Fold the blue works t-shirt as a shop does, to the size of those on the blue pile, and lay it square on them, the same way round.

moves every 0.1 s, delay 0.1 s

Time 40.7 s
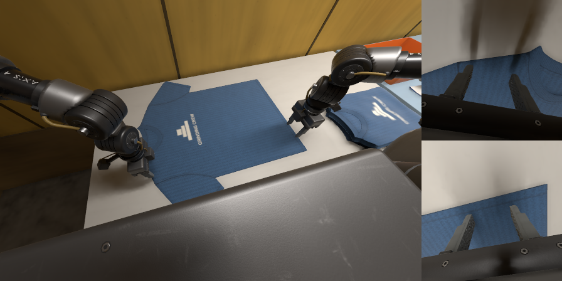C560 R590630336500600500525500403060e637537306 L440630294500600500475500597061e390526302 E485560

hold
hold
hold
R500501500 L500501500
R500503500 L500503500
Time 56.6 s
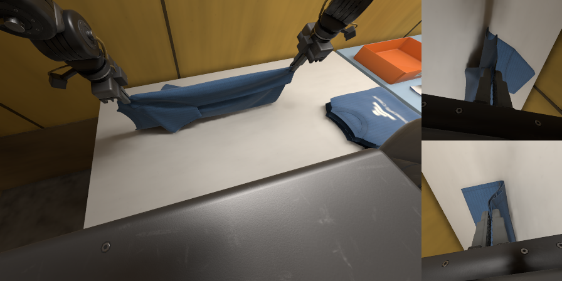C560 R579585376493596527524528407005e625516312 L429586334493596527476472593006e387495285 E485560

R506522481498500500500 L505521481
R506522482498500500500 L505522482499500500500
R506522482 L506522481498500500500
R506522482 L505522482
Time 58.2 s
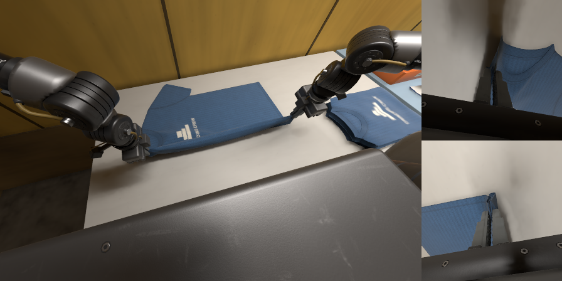C560 R588621345496599516525517405005e639536301 L438621303496599517475483595006e394517301 E485560

R506519480497500500500e506517492 L505520480497500499500
R505518480497500499500e506517493 L505518481497500499500
R505516482497500499500 L505516482497500499500
R504513485497500499500 L504514484497500499500
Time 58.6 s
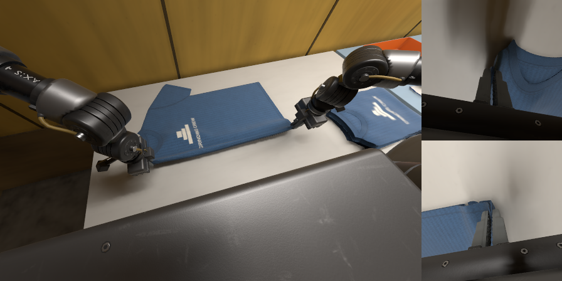C560 R590628337497599513525513404005e641541299 L440628296497599513475487596006e397523304 E485560

R503511487497500499500 L503511487497500499500
R502508490 L502508490
R502506493498500500500 L502506492498500500500
R501503496 L501503495499500500500
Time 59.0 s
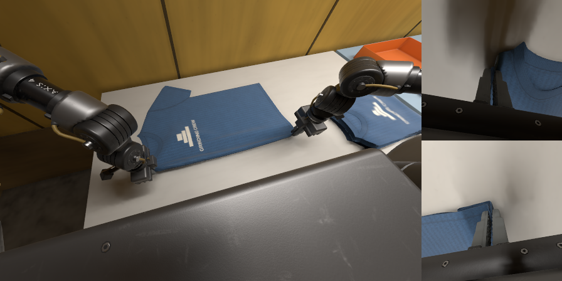C560 R592633332498600509525509404005e642543297 L442633290498600509475490596006e400529307 E485560

R501501498
hold
hold
L500500500
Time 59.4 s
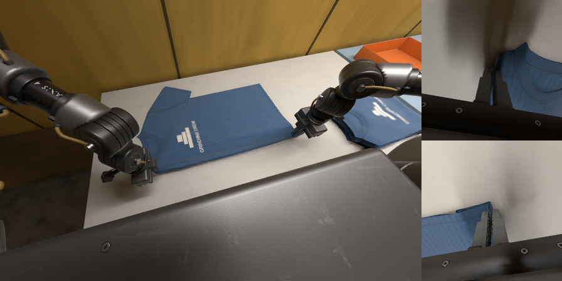C560 R592633331497600508525508403005e642543297 L442633289498600509475491596006e399529307 E485560

hold
R500500500500500500515 L500500500500500500514
hold
hold
hold
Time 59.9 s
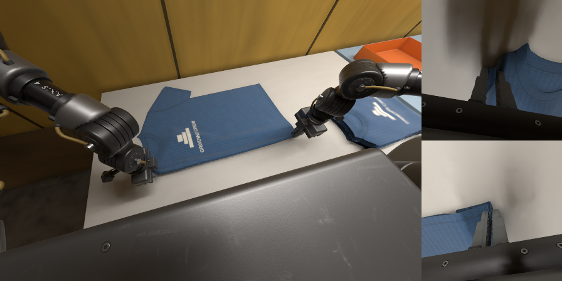C560 R592633331497600508525509403016e642543297 L442633289498600509475491596020e399529307 E485560

hold
hold
R500500498499500499513 L500500498499500500513
R501500495498500499500 L501500495497500499500
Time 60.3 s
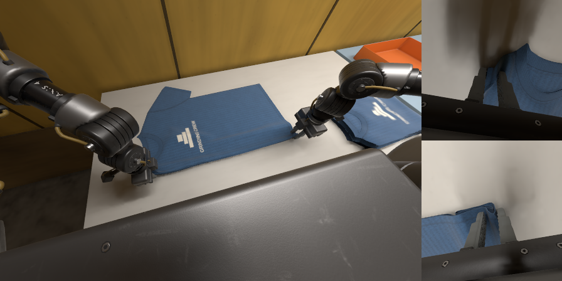C560 R592633331498600508525508403033e642543297 L442633289498600508475491596020e399529307 E485560

R502500492496500499513 L502500492495500498527
R503499490494500498500 L503499491494500498500
R503497491493500498515 L503498491494500498517
R502496492494500498500 L502497491494500499500
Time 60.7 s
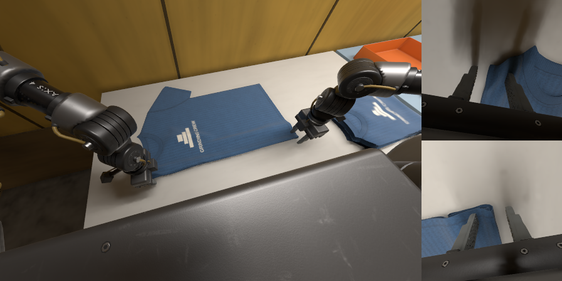C560 R593633328500600501525501403053e642543298 L443633286500600502475498597054e397530306 E485560

R501493493495500499500 L501493493495500499500e498490497
R501489494497500499500 L501488495497500499500e502480496
R501483497 L502483497498501499500e520452494
R500479500499500500500 L501480498498501500500e554418488
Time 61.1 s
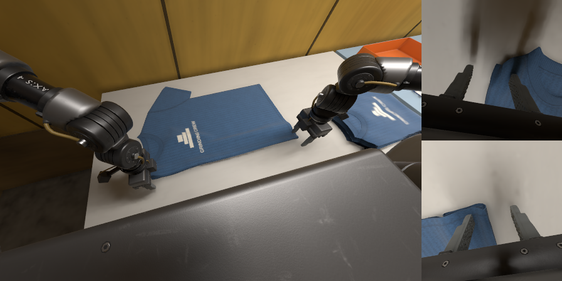C560 R594629325502600495525495403061e641541299 L444629283502600495475505597061e399521304 E485560

R499476505 L499475504500500500500e567409479
R499476508501500500500 L497473510502499500500e539437475
R498480509 L497478510e506468481
R496488505501500500500 L496490506e495489491
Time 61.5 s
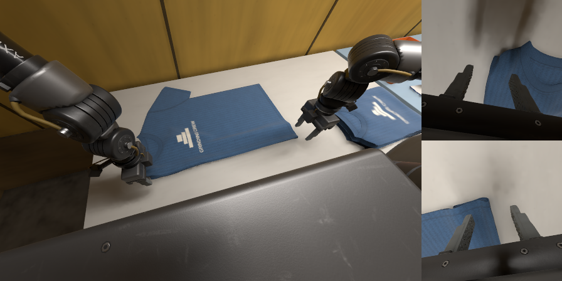C560 R592620328501600496525496403061e640538299 L442619286501600497475503597061e414494296 E485560

R497496502 L497498502500500500500e497498498
Re500495499
hold
hold
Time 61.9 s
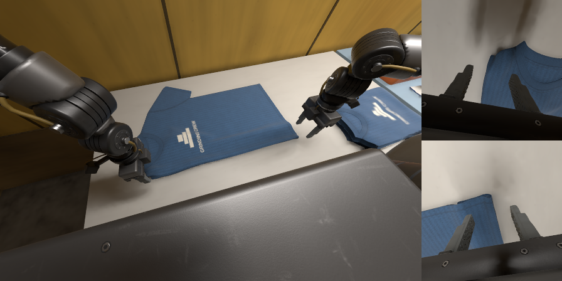C560 R593618328501600497525497403061e640536299 L442618286501600497475504597061e414493295 E485560

hold
hold
hold
R497500508 L498499508e489504500
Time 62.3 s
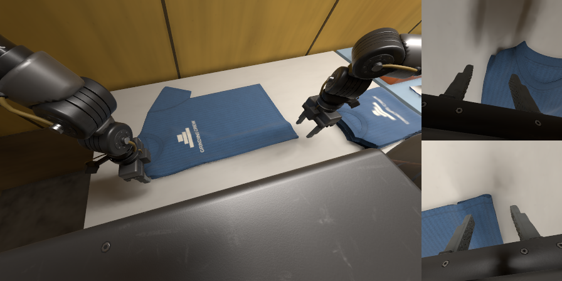C560 R593618328501600497525496403061e641536299 L443618286501600497475504597061e415493295 E485560

R494499518 L495499518e477508500
R489498530 L491499529e467513499
R486498538 L488500537e464518498
R484499545501500500500 L486500545501500500500e462524499
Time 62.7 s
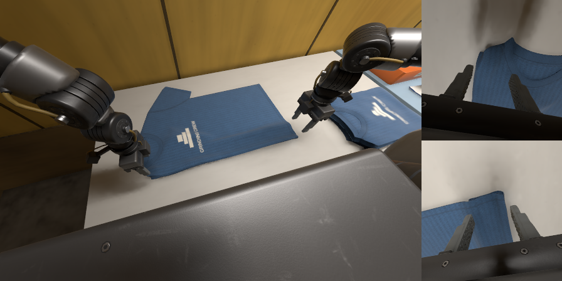C560 R589618339501600496525496403061e634532307 L440618297501600496475504597061e403498295 E485560

R485500548 L486500548e465529501
R485502549 L486501547e471532503
R484503548 L486503546501500501500e477534505
R485504544501500500500 L487505543e485529506
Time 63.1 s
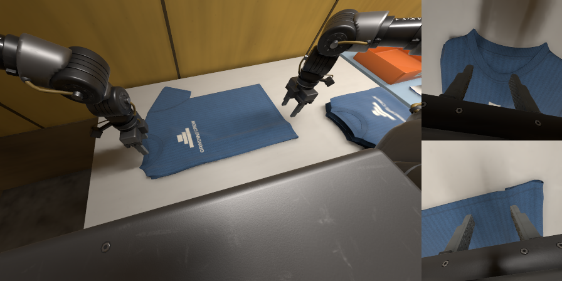C560 R583619359501600497525496403061e622528321 L434618316501600497475503597061e390510296 E485560

R486505543502500501500 L488506542e496519507
R488507539 L489507539e505512508
R488508537 L490508537502500501500
R489510535 L490510535e504518509
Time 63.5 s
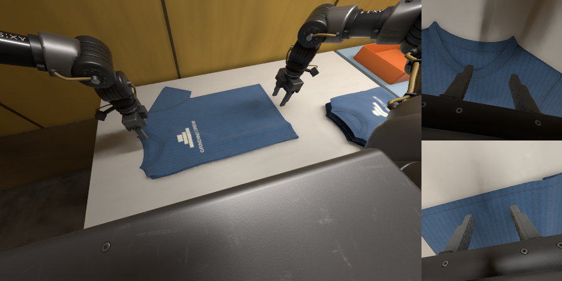C560 R577621376500600498525498403061e609529331 L429621333500600498475502597061e390518300 E485560

R489510533501500500500 L490511533e504520509
R489512531502500500500 L491513530501500500500
R491513528 L492513528
R493513523 L494512523
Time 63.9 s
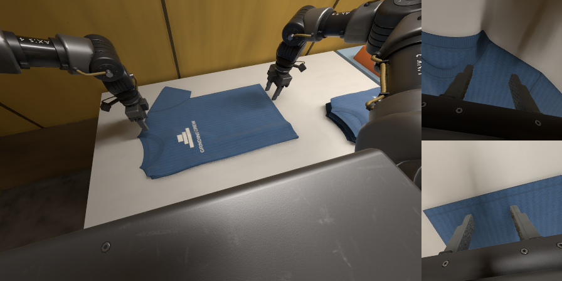C560 R573626389500600499525499403061e597533338 L426626346500600499475502597061e394525303 E485560

R494512519 L495512519
R495510514e487514507 L496510514502500500500e502515504
R497507509e492513504 L497507509e500512503
R499503504e497508502 L498503504e498509501
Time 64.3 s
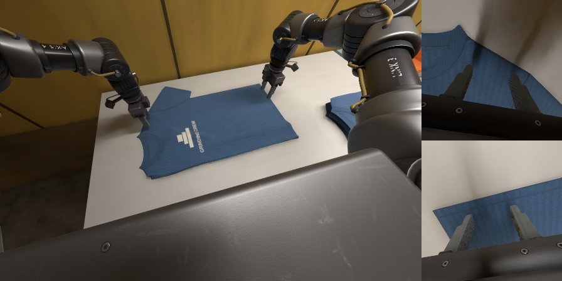C560 R571631395500600499525499403061e590538341 L424631352500600500475500597061e396531305 E485560

Le501502501
L500500500
hold
hold
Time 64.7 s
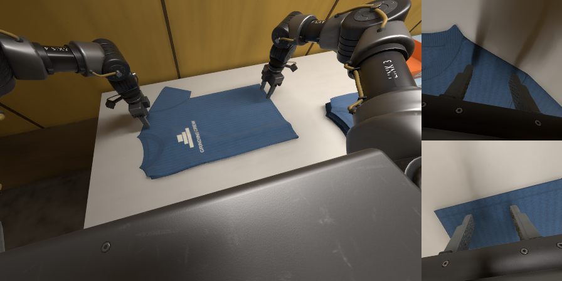C560 R571631396500600499525499403061e590539342 L424631353500600500475500597061e395531306 E485560

R500502500 L500502500
R500504500 L500504500
R500507500 L500507500
R501508500 L500508500
R501508500 L499508499
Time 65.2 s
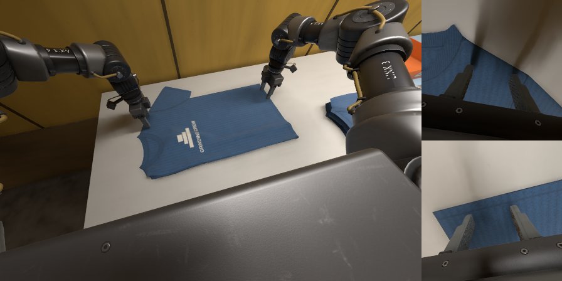C560 R571633396500600499525499403061e589541342 L424633353500600500475500597061e396533306 E485560

R501507500 L499508499
R500507500 L500507499
R500506500 L500505500
L500503500
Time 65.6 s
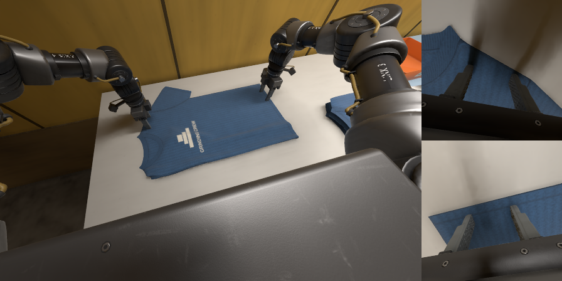C560 R571636396500600499525500403061e589543342 L423636353500600500475500597061e396535307 E485560

R500503500500500500491 L500503500500500500490
R501503499500500500490 L500503499
R501502497 L500502498
R501502496 L501502497500500500497
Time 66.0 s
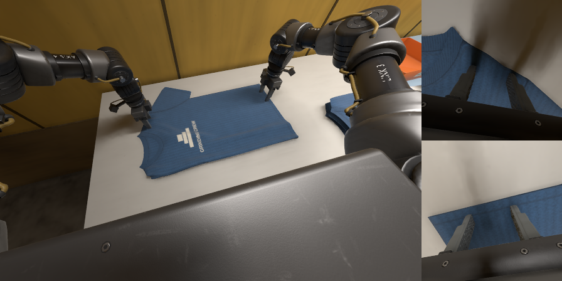C560 R572636396500600500525500403054e590543342 L423636353500600500475500597051e395535307 E485560

R501502497500500500490 L501502496500500500490
R501502497500500500490 L501502496
R501502497500500500495 L500503497500500501496
R501502496 L500502497
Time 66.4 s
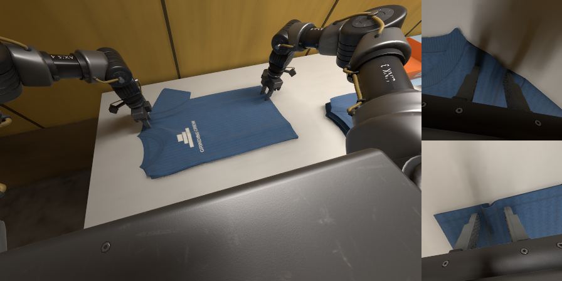C560 R572636395500600500525500403037e592542341 L424636351500600501475500597037e395535306 E485560

R501503496499500500494 L501502496499500500493
R502502496 L501503496
R501502496500500500494 L500503496500500500495
R502503496 L500502496
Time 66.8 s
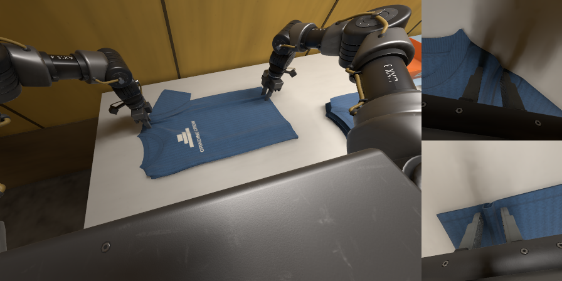C560 R572636393500600500525500403025e594542341 L424636350500600500475500597026e394535306 E485560

R501502497500500500494 L501502496500500500494
R502502496 L501503497
R501503496499500499494 L500503497499500500494
R502503496 L501502496
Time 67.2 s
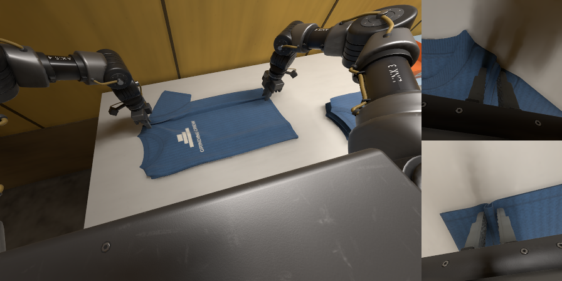C560 R573636392500600500525501403014e595542340 L425636349500600500475500597014e393535306 E485560

R501503496499500500493 L501503496500500500493
R502502495500500500493 L501502495500500500493
R502502494 L501502494
hold
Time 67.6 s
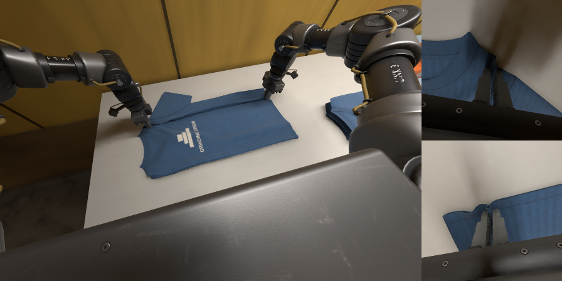C560 R573636390500600501525501403006e597541339 L425636347500600500475500597007e392534305 E485560

hold
hold
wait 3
R502500497 L500500497
R502497495 L501497495
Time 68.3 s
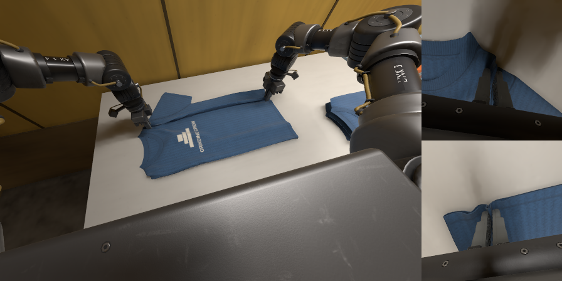C560 R573636390500600501525501403006e598541339 L425636346500600500475500597007e392534305 E485560

R503492493 L501492493
R503487492 L502487491
R504484490501500500500 L503484489
R504482487 L503482487
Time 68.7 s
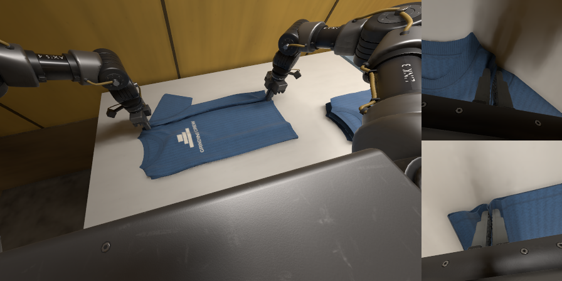C560 R574632386500600500525500403005e602538336 L426632343500600500475500597007e390531303 E485560

R504479485501500499500 L504480484
R506477483 L505477483
R506476482e517483487 L505476482
R506476481501500500500 L505476481
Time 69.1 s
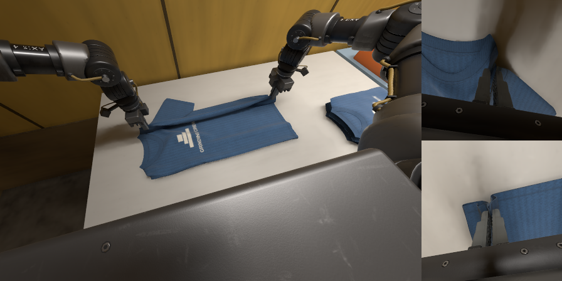C560 R576625381501600502525502403005e607534333 L427625338500600500475500597007e388526301 E485560

R506477481 L505477480e496480491
R506477481501500499500 L505477480
R506477482e513483486 L505477481
R506478481e513482485 L505478480
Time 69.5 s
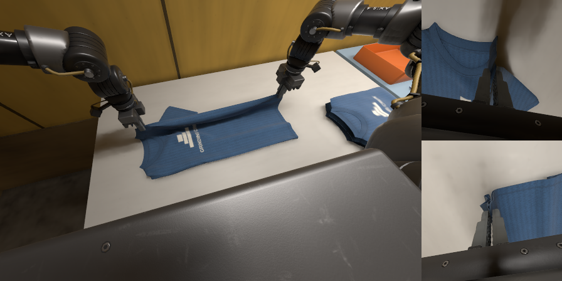C560 R578615373501600504525503403005e615529327 L429615330500600500475500597007e385518297 E485560

R506478480500500500500e513486485 L505478480
R506478479501500499500e512484484 L505478479
R507478479e512484483 L506478480
R506478479501500500500e512487483 L506478479
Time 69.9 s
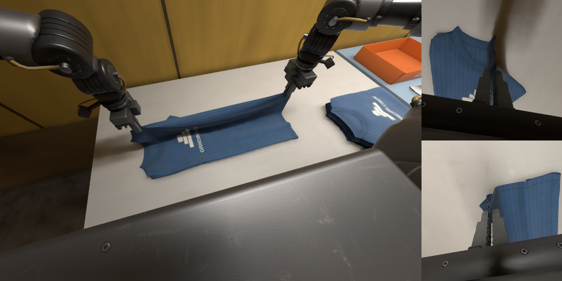C560 R581605364502600505525505403005e621520318 L432605320500600500475500597007e383509291 E485560

R506478479e512489483 L506478479
R507479479501500499500e511486482 L506479478
R507479478e510487482 L506479478
R506479478e510487481 L506479478
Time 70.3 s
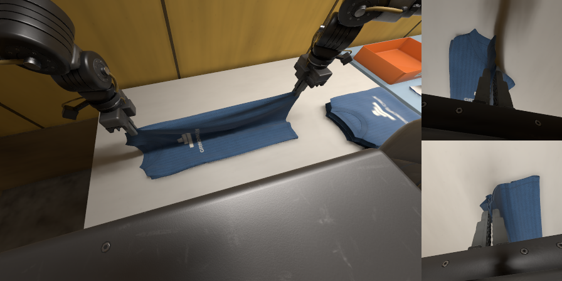C560 R584596355503600507525506403005e627515310 L434596312500600500475500597007e382502286 E485560

R506480478501500499500e510488481 L506479478
R507480478e510490481 L507480478
R507480477e510489480 L507480477
R506481477500500500500e508486478 L507481477
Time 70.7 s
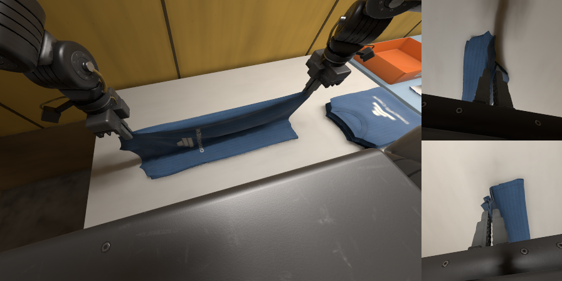C560 R586589347504600508525507403005e630512304 L437588304500600500475500597007e382497283 E485560

R506483479501500499500e507486478 L506482479
R506484481e506488480 L505485481
R505486484e504490484 L504487484
R504489487e503491486 L504489487
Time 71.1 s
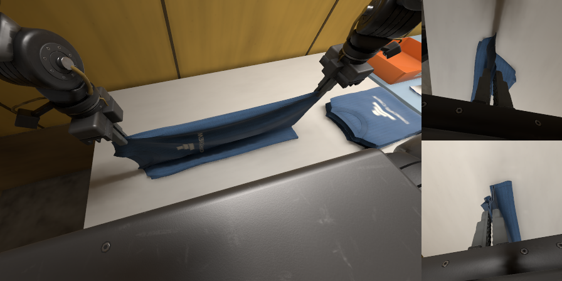C560 R588581339504599510525508404005e633507295 L439581295500600500475500597007e382491277 E485560

R502493490500500500500e502493489 L503492490
R500495494 L502494493
R499497497 L500497496
hold
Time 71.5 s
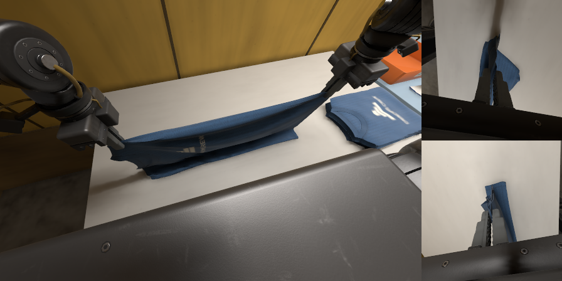C560 R589578334504599510525509404005e634504291 L440577290500600500475500597007e382488274 E485560

R500499500 L500500500
hold
hold
hold
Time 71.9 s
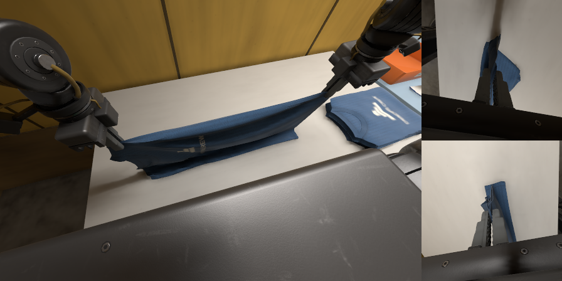C560 R589578334504599510525508404005e634504290 L441577290500600500475500597007e383487274 E485560

hold
hold
hold
hold
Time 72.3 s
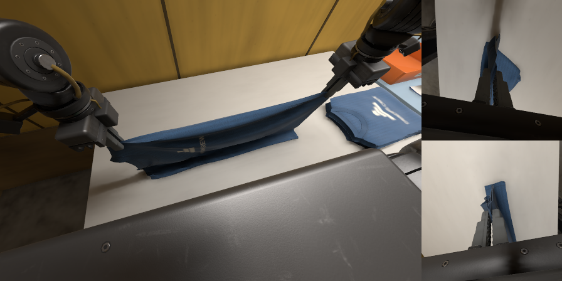C560 R589578334504599510525508404005e634504290 L441577290500600500475500597007e383488274 E485560

hold
hold
R500500500
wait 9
R500500502 L499500503
R500500505499500499500 L498501506
R499501510497500499500 L496502510
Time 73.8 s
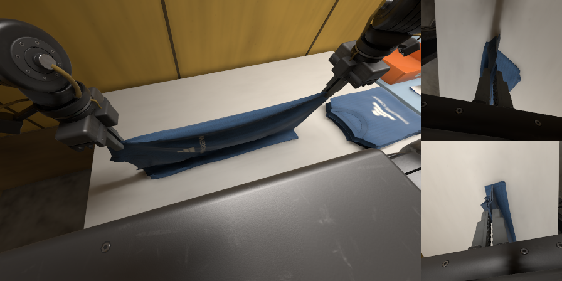C560 R589578335504599510525508404005e633504291 L440577291500600500475500597007e382488274 E485560

R497503513496500500500 L495504513
R495504516496500500500 L495505517
R495505518496500500500 L495506519
R495507519496500500500 L494508520
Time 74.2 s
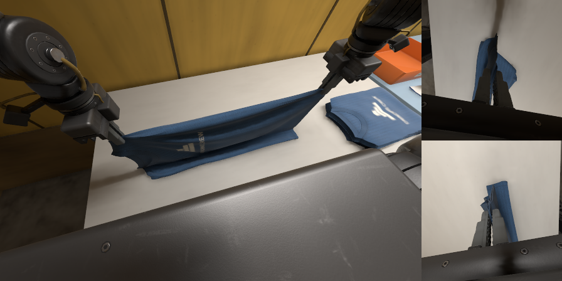C560 R588579340505600504525503403005e628501297 L439579297500600500475500597007e382491277 E485560

R494509520497500500500 L494511520500500500500
R494512520498500500500 L494513519499500500500
R494514519499500501500 L494515518
R495516518499500501500 L494516518499499500500e502511510
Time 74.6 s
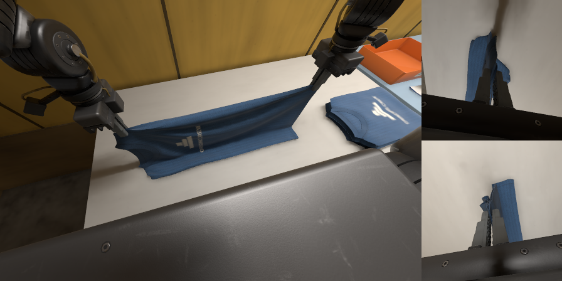C560 R586583348505600499525498403005e622501305 L436584305501600499475502597007e382496282 E485560

R495517517499500501500 L495517517499499500500e502511510
R496519516499500501500 L495519516499500500500e501513511
R495520516499500501500e492513518 L495520516499500499500
R495521516499500500500e492515519 L494521516499500499500
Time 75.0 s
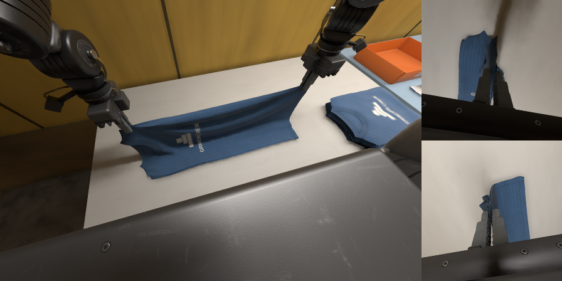C560 R584591356503600497525496403005e618505313 L434591312501600497475504597007e383502286 E485560

R495522516499500500500e492517519 L495521516499500500500
R495522516499500501500e492519518 L495522516499500500500
R495522516498500501500 L496521516499500500500
R495521516 L495520515499500500500
